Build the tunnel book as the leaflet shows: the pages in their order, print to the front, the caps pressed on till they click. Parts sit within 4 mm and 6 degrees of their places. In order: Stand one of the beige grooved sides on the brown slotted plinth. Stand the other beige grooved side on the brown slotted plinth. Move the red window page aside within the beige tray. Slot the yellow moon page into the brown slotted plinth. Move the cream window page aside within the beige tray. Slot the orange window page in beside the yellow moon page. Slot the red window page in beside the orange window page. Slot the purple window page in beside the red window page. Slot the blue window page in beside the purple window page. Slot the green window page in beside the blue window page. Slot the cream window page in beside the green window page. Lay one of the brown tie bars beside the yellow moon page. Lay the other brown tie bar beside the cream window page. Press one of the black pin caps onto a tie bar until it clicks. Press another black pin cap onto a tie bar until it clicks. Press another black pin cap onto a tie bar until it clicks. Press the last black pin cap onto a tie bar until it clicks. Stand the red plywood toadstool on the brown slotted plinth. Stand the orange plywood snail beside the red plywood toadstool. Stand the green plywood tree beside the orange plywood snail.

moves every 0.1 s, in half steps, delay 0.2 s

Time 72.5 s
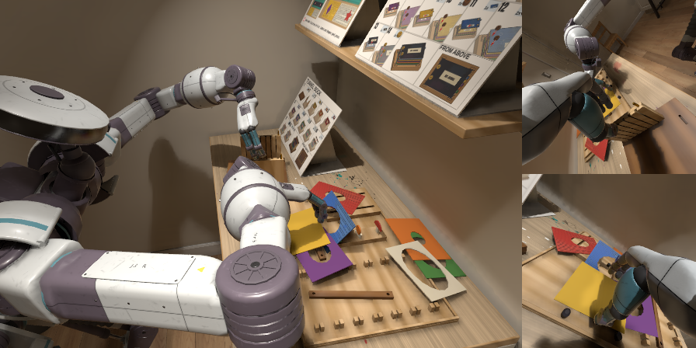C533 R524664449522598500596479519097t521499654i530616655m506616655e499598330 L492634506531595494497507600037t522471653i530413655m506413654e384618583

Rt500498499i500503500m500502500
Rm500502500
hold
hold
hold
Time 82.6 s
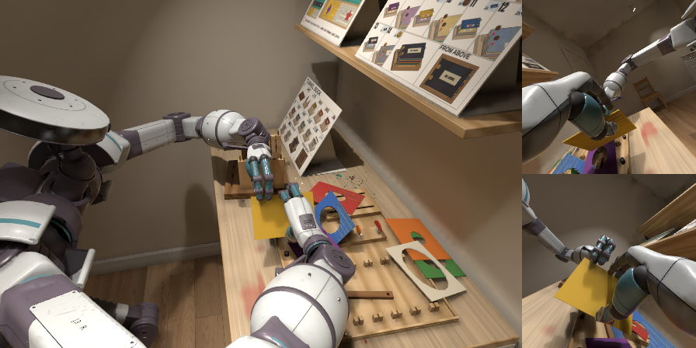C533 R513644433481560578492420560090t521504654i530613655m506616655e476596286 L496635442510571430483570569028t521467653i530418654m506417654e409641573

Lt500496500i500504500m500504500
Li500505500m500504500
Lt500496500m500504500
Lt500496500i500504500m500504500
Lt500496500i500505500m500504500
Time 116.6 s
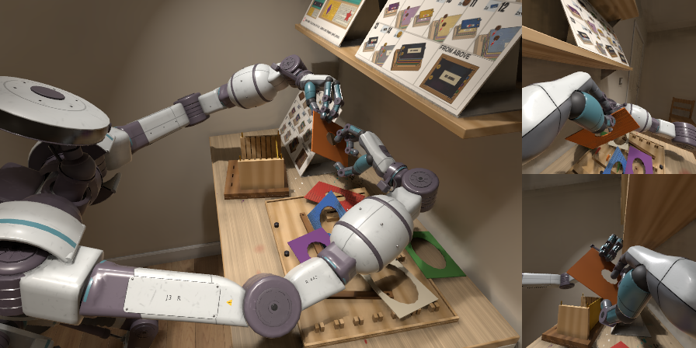C533 R553616465431543558508424565033t523522637i523595639m508554593e500643363 L541593480497562421425551542000t521453653i529436655m506434654e425619569

R506518539464528482500t500502499 L429508565539464509500e396438545
R503542546461532480500t500500501i500499500 L427516570543460511500e395446538
R506556550461534480500i500498499m500500499 L430520569543460511500
R508574550461534480500t500501500i500499500m500501500 L430524567545460511500
R506586550459534478500m500500501e505476470 L432530568547460512500
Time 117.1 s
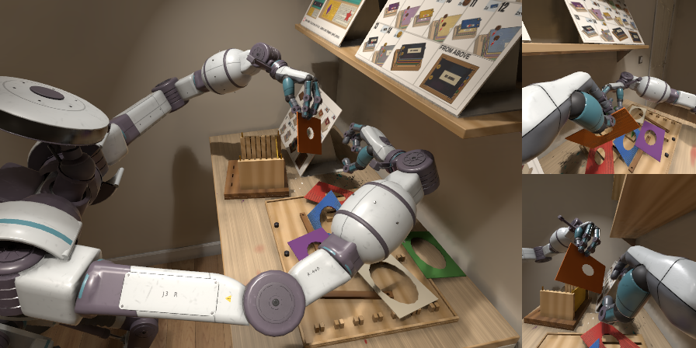C533 R558622473452569554515446582026t524526634i525590635m508554593e501635355 L525598497512584446410532529000t521453653i529436655m506434654e398605580

R505586552459534478500m500500501e506464479 L436532565545462511500
R505588553461534478500e506458496 L438534559541464512500
R505586553461534478500 L449526549532472511500
R505586553459532478500 L465520534525480508500
R507584552461532478500 L484512518515490506500
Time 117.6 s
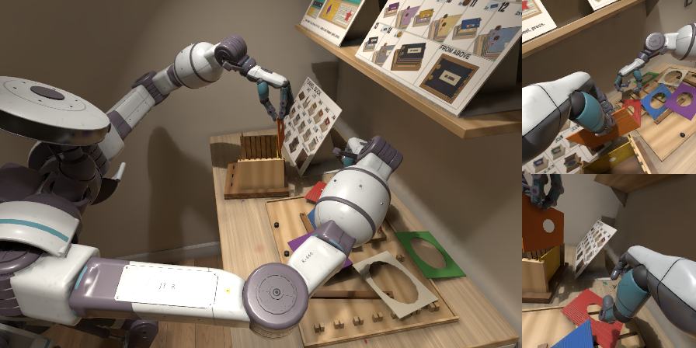C533 R562646487480592534535474590025t524527634i525589635m508554593e503626354 L508607516516598487401516503000t521453653i529436655m506434654e384602583

R506578550465530480500e503452563
R504562538472522483500e501462558
R502542527481516488500e499476547
R502522512490508494500
hold
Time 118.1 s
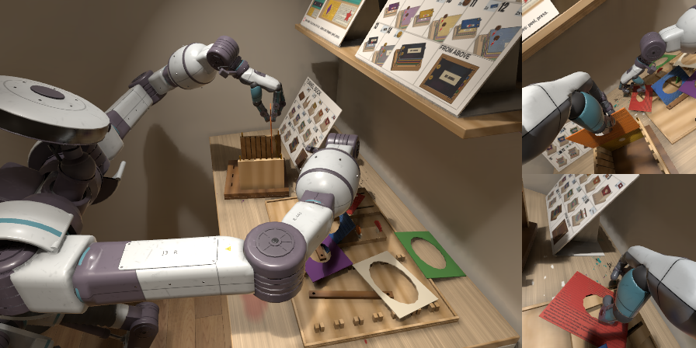C533 R564666498500600507554494584025t524527634i525589635m508554593e503616368 L505609520513599496401513498000t521453653i529436655m506434654e384602583

R500500500499500497500 L499500497
hold
hold
hold
hold
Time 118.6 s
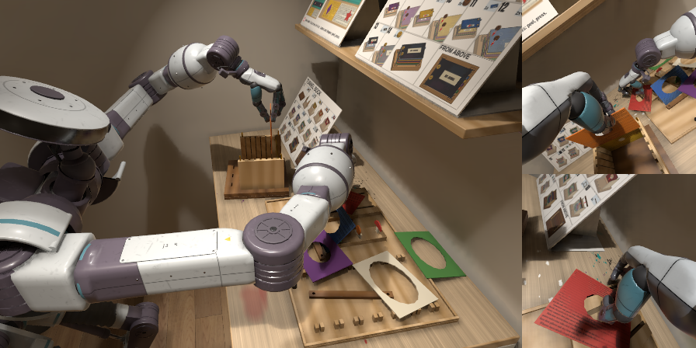C533 R564668498503600503556496583025t524527634i525589635m508554593e503615370 L505609519513599496401513498000t521453653i529436655m506434654e384602582

hold
L500502500t501485495m500503499
L502508501500498500500
L501510503500496500500
L499512502500496500500
L499512502500496500500
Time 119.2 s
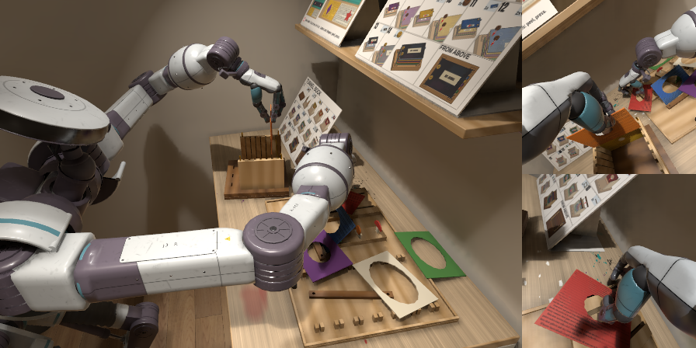C533 R564668498503600503556496583025t524527634i525589635m508554593e503615370 L505610520513599496401513497000t521453653i529436655m505434654e384603583

L500510500
L500508500
L500508500
L500508500
L499508502
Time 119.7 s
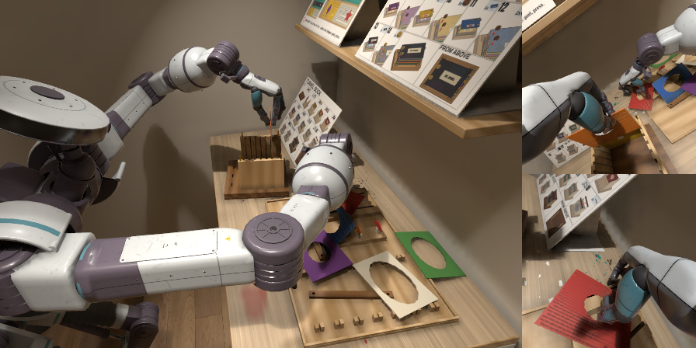C533 R564668498503600503556496583025t524527634i525589635m508554593e503615370 L505613520513599496401513495000t521453653i529436655m505434654e383603583

L501508503502500501500e496496500
L500508500
L500506494504500500500
L500510494506500500500
L500510494
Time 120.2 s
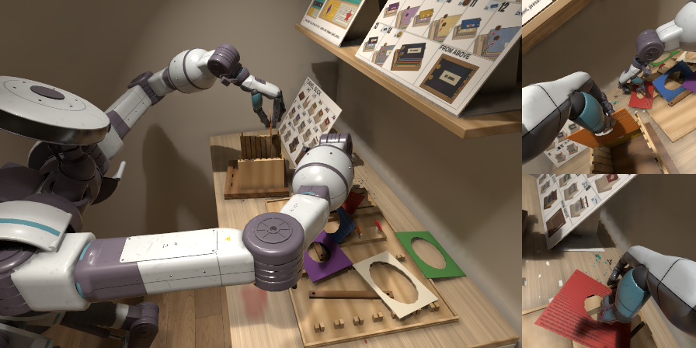C533 R564668498503600503556496583025t524527634i525589635m508554593e503615370 L505615520513599498401513495000t521453653i529436655m505434654e383603583

L499510497
L500510500
L500508500
hold
hold
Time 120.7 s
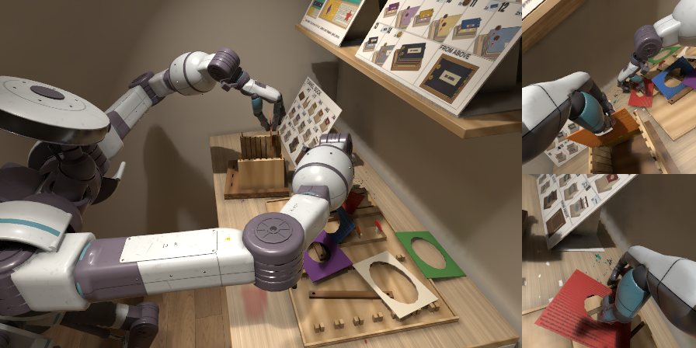C533 R564668498503600503556496583025t524527634i525589635m508554593e503615370 L505618519513599500401513495000t521453653i529436655m505434654e383603583

hold
L500512500
L500528500
L499540502
L499544502
L500550500
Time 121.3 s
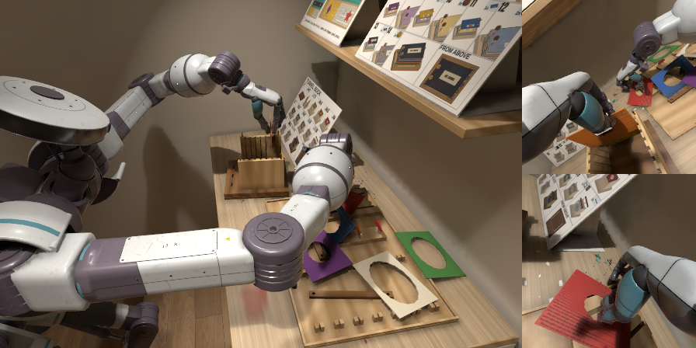C533 R564668498503600503556496583025t524527634i525589635m508554593e503615370 L505622519513599500401513495000t521453653i529436655m505434654e382605583

L500552500
L500546500
L500534500
L500524500
L499520502t501489497i500508497m501503499
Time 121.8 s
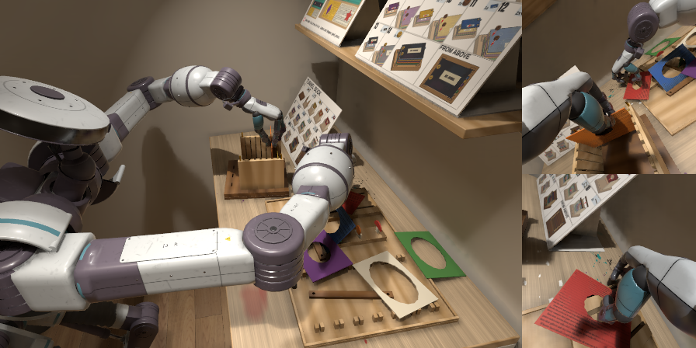C533 R564668498503600503556496583025t524527634i525589635m508554593e503615370 L505635519513599500401513495000t521453653i529436655m505434654e379609584

L499512502t500496499i500503499m500501500
Lt500501500i500499500m500499500
hold
Lt500501500i500499500m500499500
Li500499500m500499500
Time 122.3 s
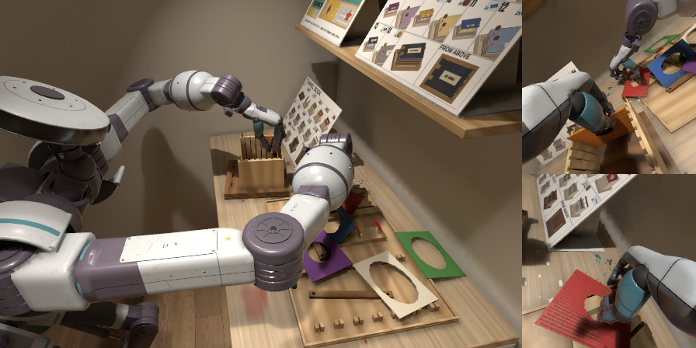C533 R564668498503600503556496583025t524527634i525589635m508554593e503615370 L505638519513599500401513495001t521455653i529435655m505433655e379609584

L500500500t500503500i500497500m500497500
Lt500505499i500494499m500495499
Lt501503500i500493500m500496500
Lt501501500i500495500
Lt501498500
